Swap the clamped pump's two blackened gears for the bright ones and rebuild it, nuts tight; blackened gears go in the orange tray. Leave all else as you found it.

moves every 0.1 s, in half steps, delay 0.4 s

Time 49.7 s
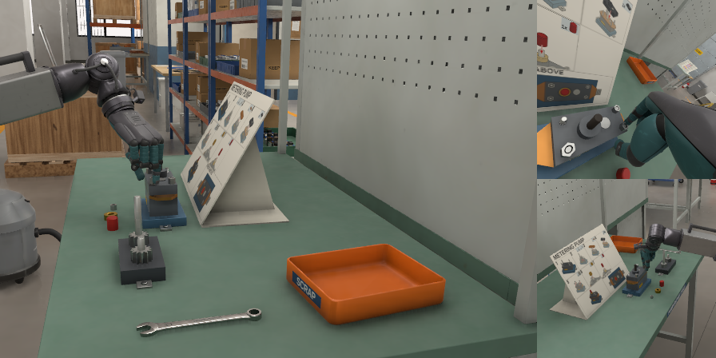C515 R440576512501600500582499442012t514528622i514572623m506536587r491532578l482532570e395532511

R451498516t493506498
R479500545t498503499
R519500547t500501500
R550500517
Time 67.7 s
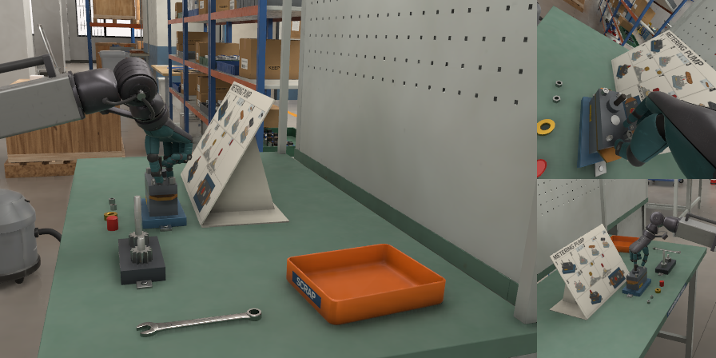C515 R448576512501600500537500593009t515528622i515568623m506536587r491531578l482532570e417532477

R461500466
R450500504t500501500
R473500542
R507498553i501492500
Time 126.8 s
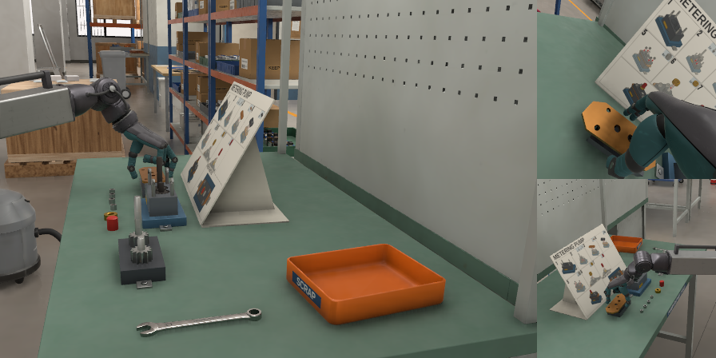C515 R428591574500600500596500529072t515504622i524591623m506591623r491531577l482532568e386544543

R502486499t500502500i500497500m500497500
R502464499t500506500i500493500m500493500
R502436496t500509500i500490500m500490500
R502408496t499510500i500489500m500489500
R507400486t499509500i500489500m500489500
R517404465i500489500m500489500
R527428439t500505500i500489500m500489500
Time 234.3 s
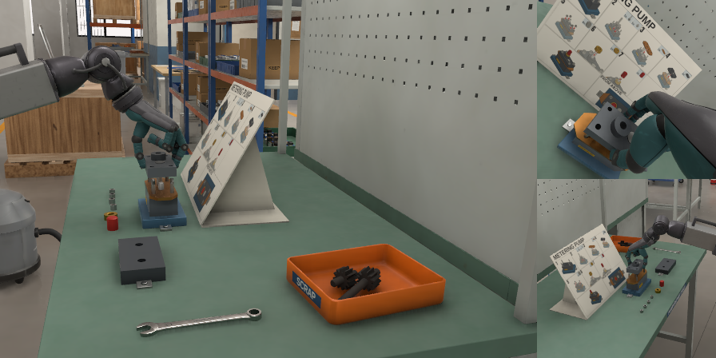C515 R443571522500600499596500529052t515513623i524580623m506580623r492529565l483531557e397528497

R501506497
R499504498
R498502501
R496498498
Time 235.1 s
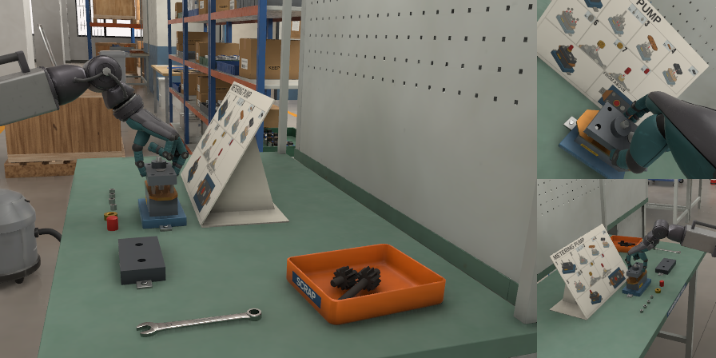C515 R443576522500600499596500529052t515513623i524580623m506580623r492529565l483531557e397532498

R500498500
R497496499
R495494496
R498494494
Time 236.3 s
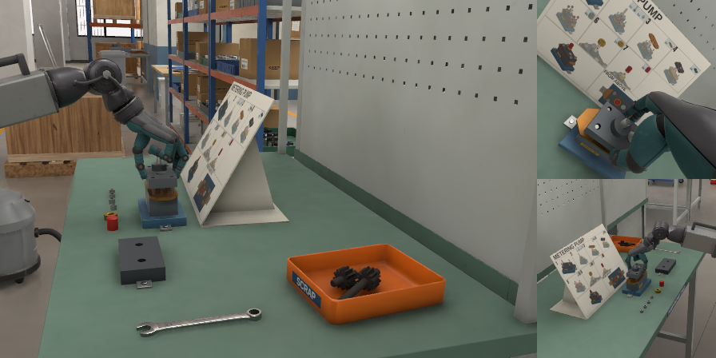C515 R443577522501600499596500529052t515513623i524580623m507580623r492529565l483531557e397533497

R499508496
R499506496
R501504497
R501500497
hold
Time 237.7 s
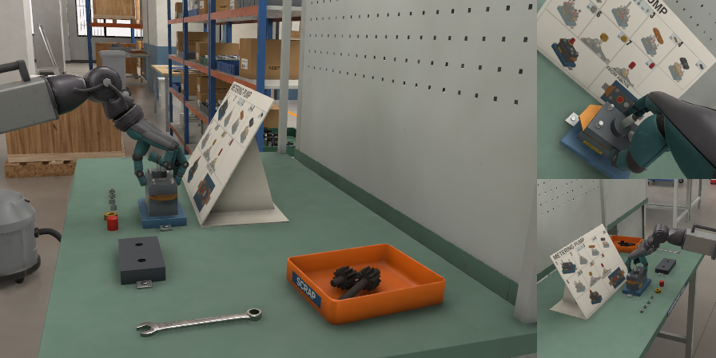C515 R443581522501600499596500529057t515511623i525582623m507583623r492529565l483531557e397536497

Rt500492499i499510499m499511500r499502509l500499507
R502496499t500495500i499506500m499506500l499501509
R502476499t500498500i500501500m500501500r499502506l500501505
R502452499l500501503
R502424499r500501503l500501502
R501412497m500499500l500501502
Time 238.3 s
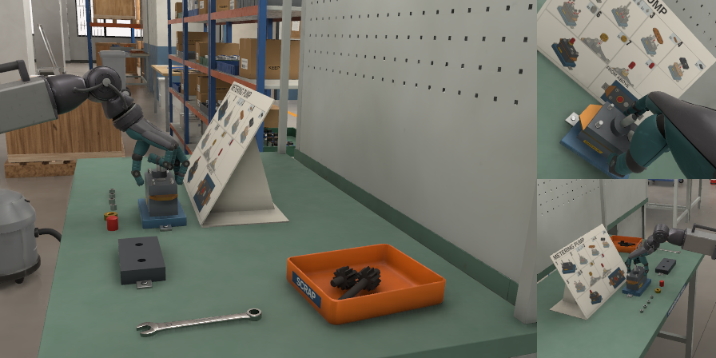C515 R443581522500600499596500529070t515506622i524590623m507590623r492529570l483530561e396536497

R491438494l500501502
R483474492r500500501l500501504
R487496494
hold
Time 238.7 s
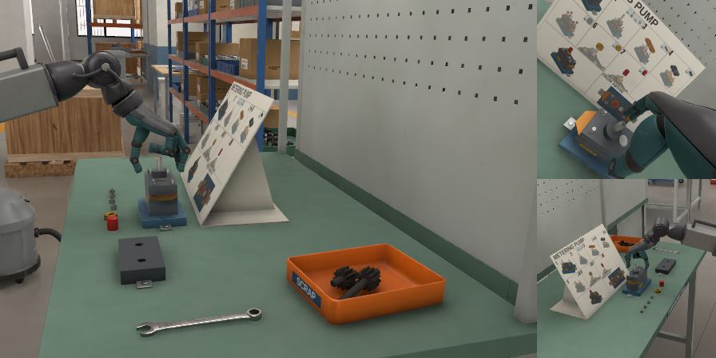C515 R443571522501600499596500529073t515504622i524591623m507592623r491531576l482531566e397528498

hold
hold
hold
hold
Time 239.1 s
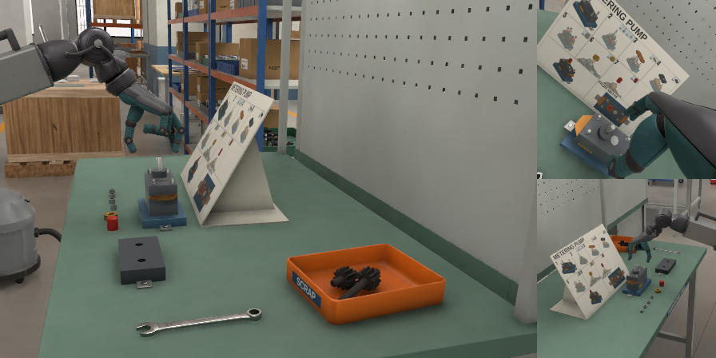C515 R441563521501600499596500529073t515504622i524591623m507591623r491531578l482532569e394521497

Rt500499500i499502499m499495500
Rt499495500i496506498m498481497
Rt500490500i494510497m498463486
Rt500488500i494510497m500456473
Rt500491500i495507498m501467473
hold
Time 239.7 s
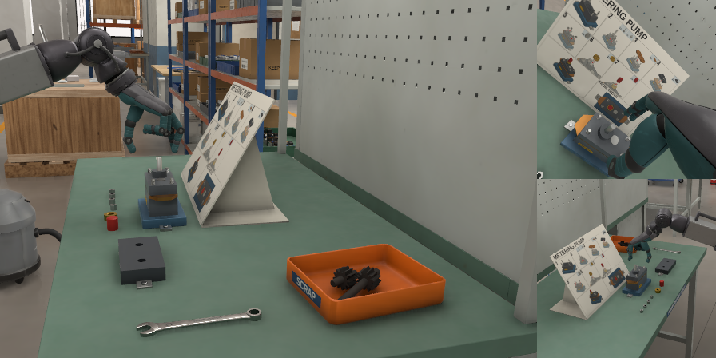C515 R440563521500600499596500529072t515503622i523592622m506589623r491531578l482532570e395521497

Rm501494492
Rt500499500m501496492
R498502501t500501500i500498501
R488512518500492500500t500505500i500495502
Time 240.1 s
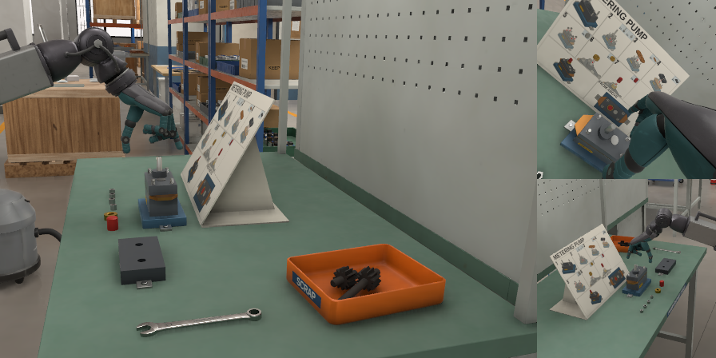C515 R440563521500600499596500529066t515491622i516603619m505542597r491531578l482532570e395521497

R473526539496482498500t500509500i500492502
R458538559492468496500t500511500i500491503
R446546570489456495500t500511500i499490502
R438550573487446492500t500511500
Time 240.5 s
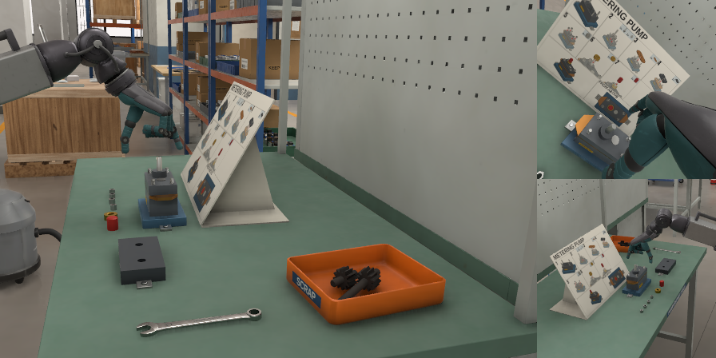C515 R440563522501600499596500529064t515491622i516602619m506537588r491531578l482532570e394521497

R434552575488440489500t500511500i500492501
R434550570489440488500t500509500i500492501
R432550567491440489500t500507500i500490501
R431548563493446490500t500505500i500489501
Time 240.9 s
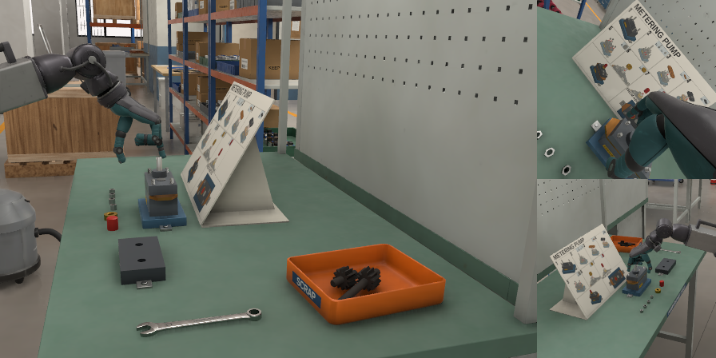C515 R430572535505600493585499553046t515503622i515591622m506537587r491531578l482532570e388528504

R433548559496454491500t500504500i500489500
R447540543497470492500t500504500i500492500
R466530528499482496500t500506500i500495500
R486518512t500507500i500494500
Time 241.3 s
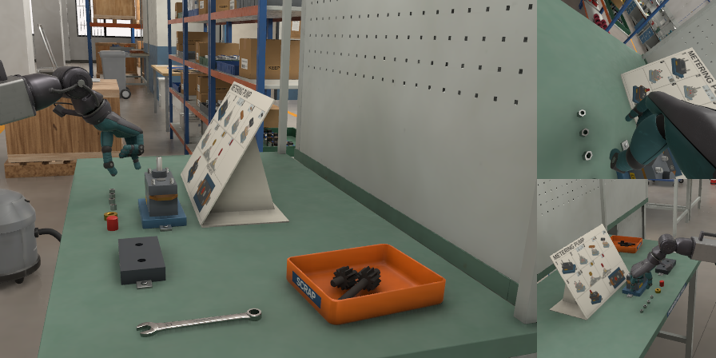C515 R416583550518598489554500584031t515514622i515581623m506537587r491531578l482532570e378537512

R497506502501498502500t500507500
Rt500504500
Rt500505500
Rt500504499i500496500m500499499r500500499
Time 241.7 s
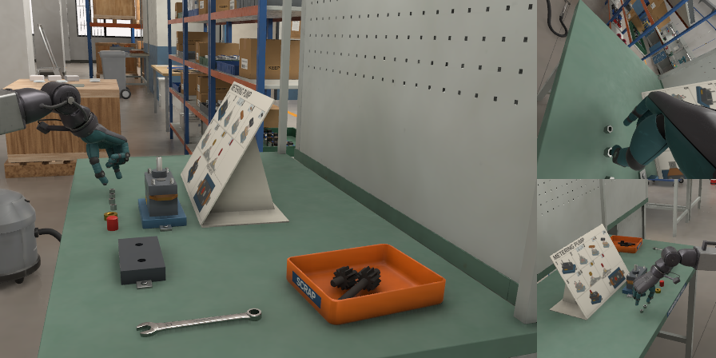C515 R406590559526596491537499593020t515519622i515571623m506537587r491531578l482532570e370545517

Rt501508498i501491499m500498497r500499496l501500498
Rt500501500i500501500m499500500r500500499l500500501
Rm500500501
R502502499500504500500r500500501
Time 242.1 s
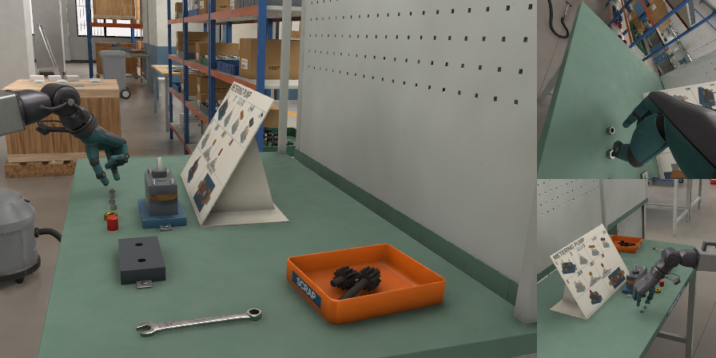C515 R406591559525596491536499593012t515525622i515567623m506537587r491531578l482532570e370546517

R501508502500526500500
R500516507500550500500
R498520508500562500500
R498524508500560500500
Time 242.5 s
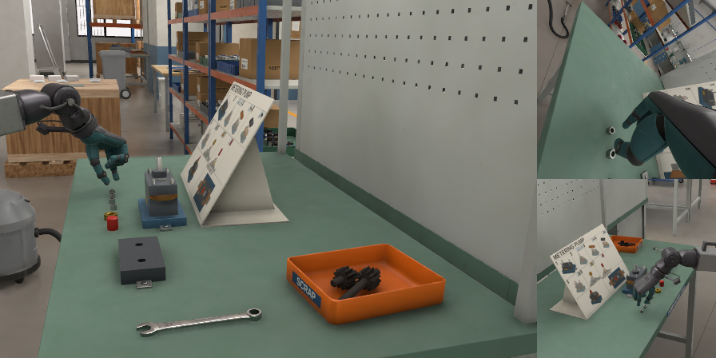C515 R406591559525596491537499593008t515528622i515566623m506536587r491531578l482532570e370545517

R501526504500538500500
R501524502
R502514499
hold
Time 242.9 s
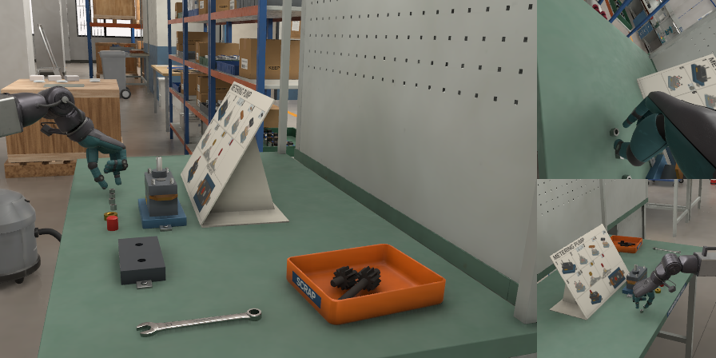C515 R405594560520597483567499575009t515528622i515567623m506536587r491531579l482532571e365548524

hold
Rt500505500i500496500
Rt500507500i500494499
Ri501494499
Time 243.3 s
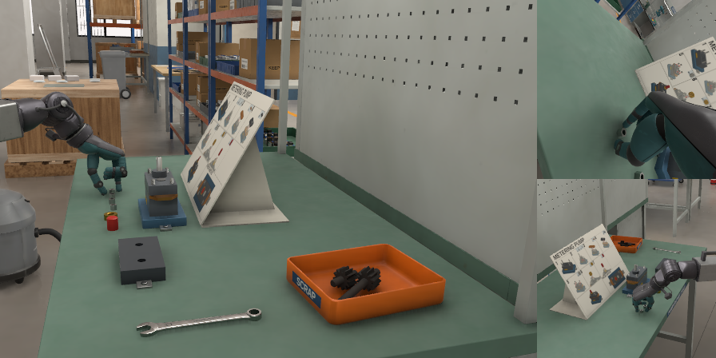C515 R405598561518597481574499567009t515528622i515567623m506536587r491531579l482532571e363551528

Rt501506499i501496499
Rt501505499i500501500
Rt501501500i499506501
Rt501504498i499501500m500500499r500500498l501500499
Rt502509497i501495499m500499496r500499496l501500497
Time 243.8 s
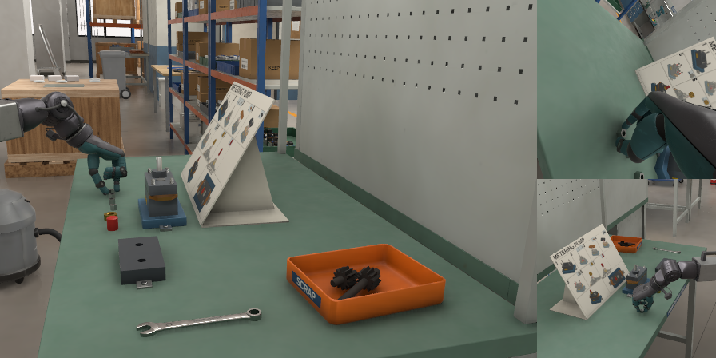C515 R405598561518597481574499567002t514532622i516561622m506536587r491531579l482532571e363551528

Rt502512496i501489498m500498496l502499496
Ri501491498m500498496r500499496l502499496
R501500497t501507497m500498496r500499496l502499496
Rt500508498i501491498m500498496r500499496l501499496
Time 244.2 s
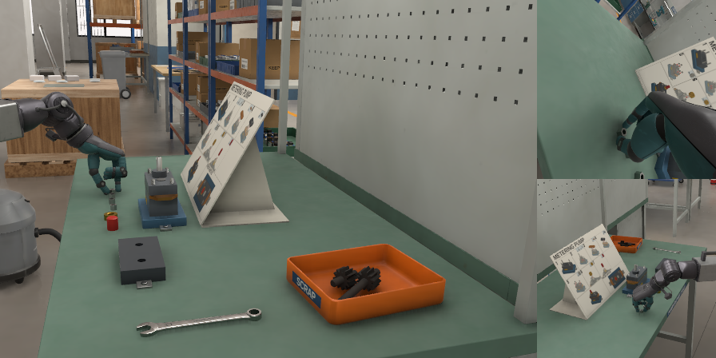C515 R405598561518597481574499567002t514534622i515565623m506536587r491531578l482532570e363551528

Rt500505499i501495499m500499496r500499496l501499496
Rt500504500i501497500m500499496r500499496l500500497
Rr500499496l500501499
R503488498t500504499i500495499m500500497
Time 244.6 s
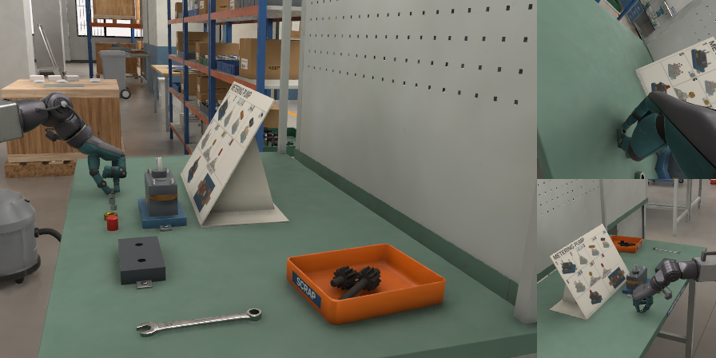C515 R405598560518597481574499567000t515538621i516562622m506534582r492530574l484531565e363552528

R503466498t500505498i500493498m500500497r500500497l500501500
R502436499500494500500t500504498i500496499
R501410497500488500500m500500499l500500501
R509396492500482500500i501495499
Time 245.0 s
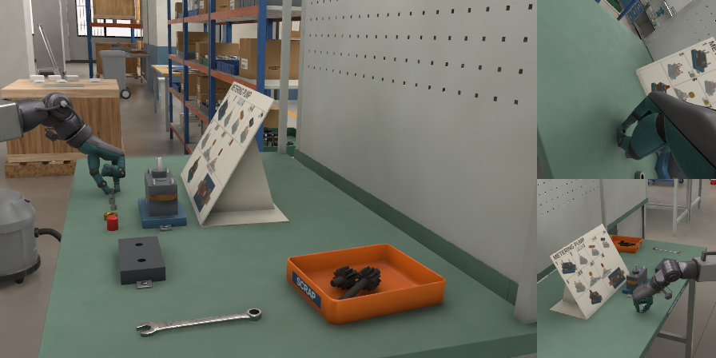C515 R405598561518597481574499567000t515539621i516563622m506533578r492529570l483530561e363552528

R522396483500476500500t500506498i501494499l501500501
R543416464500472500500t500507498i501492499m500500498r500500497l501500500
R568450443500472500500t501508497i501491498m500500497r500500496l501500498
R581478427500472500500t501509497i501490498m500500496l501500498
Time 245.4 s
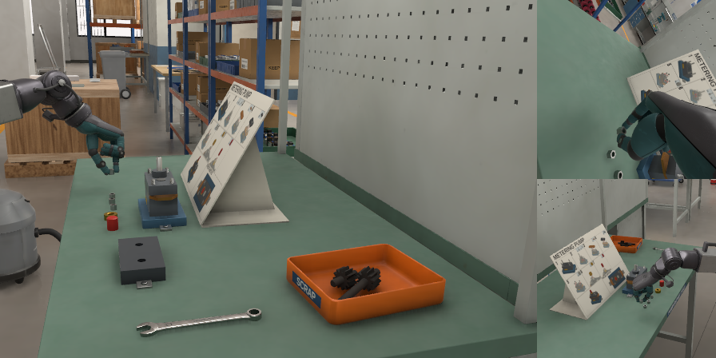C515 R405583560519597482570499571000t515538621i516563622m506533575r492529568l483531560e364541527

R584492420500472500500t501510496i502489497r500500496l501500498
R582500417500474500500m500499497
R576506416500480500500t501512496i502488497
R560516431500486500500
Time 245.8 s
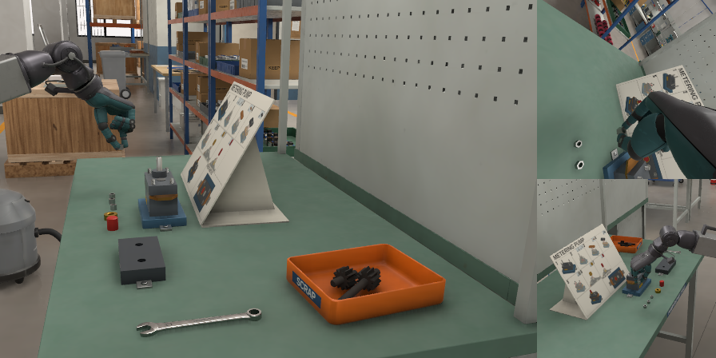C515 R416568552523596486555499584000t515538621i516562622m507533573r492529567l483531559e373527518

R536528457500492500500
R517526482
R507512493t501509497i501489498r499500498
R501502497t501505498i501493498m500500501
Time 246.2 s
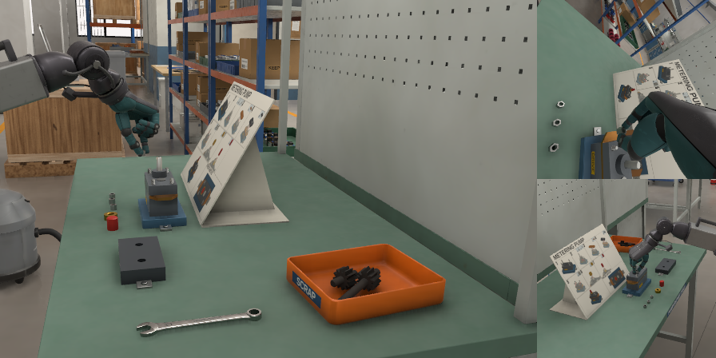C515 R432569535525596490540499592000t515539621i516562622m507532570r492529565l483531557e391527501

Rt500504499i500495499m500501503r499501500l500500502
R502500499500498500500m500501504r500501501l501500504
Rt500506498m500501504r500501502
Rm500500503l501500504
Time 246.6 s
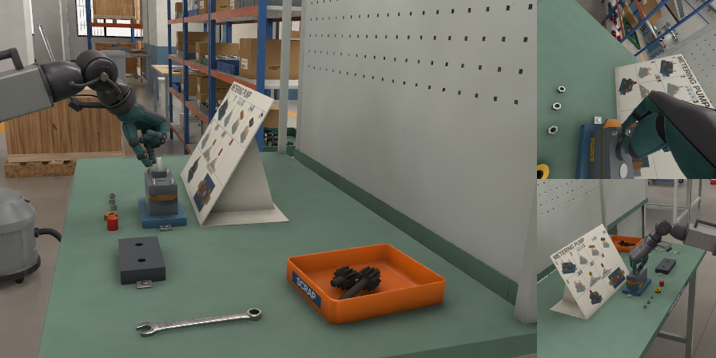C515 R435573531525596491537499593000t515539622i516562622m507532570r492529565l483531557e395530496

hold
hold
R502502499
R502506499
